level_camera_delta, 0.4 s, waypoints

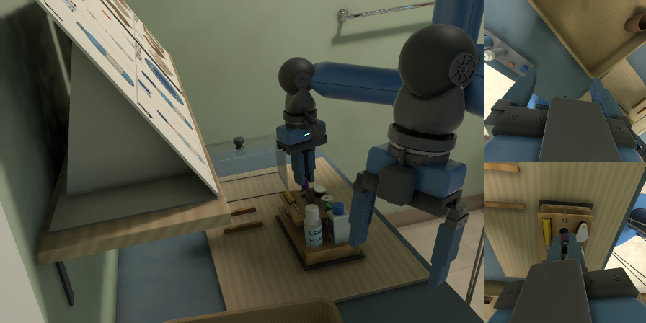R 76 488 966, -1 100 -1, 89 1 45, 14. L 139 358 487, -19 98 -6, -69 -9 72, 94. Base. Camera 1412, -5 41 91, 99 12 0

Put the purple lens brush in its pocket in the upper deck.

R498508500499500501486 L501500500500501500500 B499500500
